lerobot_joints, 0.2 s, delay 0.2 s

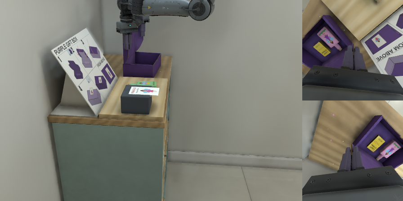R joints 29 -9 -16 57 -11 -87 -31, 564 -61 176, 0 0 -100, -86 50 0, 7. L joints 12 -1 2 83 -14 -95 -23, 501 235 177, 0 0 -100, 58 82 0, 6. Torso joints 728. Base. Camera -179 1496 542, 36 -83 -42, -92 -40 1
{"right_j1.pos": 29.2, "right_j2.pos": -8.6, "right_j3.pos": -16.3, "right_j4.pos": 57.0, "right_j5.pos": -10.6, "right_j6.pos": -87.2, "right_j7.pos": -30.7, "right_grip.pos": 7, "left_j1.pos": 11.8, "left_j2.pos": -0.7, "left_j3.pos": 1.9, "left_j4.pos": 83.2, "left_j5.pos": -14.2, "left_j6.pos": -95.1, "left_j7.pos": -22.9, "left_grip.pos": 7, "t1.pos": 727.5, "forward.pos": 0.0, "left.pos": 0.0, "turn_left.pos": 0.0}

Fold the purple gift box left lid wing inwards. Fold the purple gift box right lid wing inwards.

{"right_j1.pos": 26.9, "right_j2.pos": -9.6, "right_j3.pos": -18.4, "right_j4.pos": 59.8, "right_j5.pos": -1.9, "right_j6.pos": -88.4, "right_j7.pos": -19.9, "right_grip.pos": 0, "left_j1.pos": 10.4, "left_j2.pos": -0.9, "left_j3.pos": -1.6, "left_j4.pos": 84.9, "left_j5.pos": -5.8, "left_j6.pos": -95.4, "left_j7.pos": -10.6, "left_grip.pos": 0, "t1.pos": 727.6, "forward.pos": 0.0, "left.pos": 0.1, "turn_left.pos": 0.0}
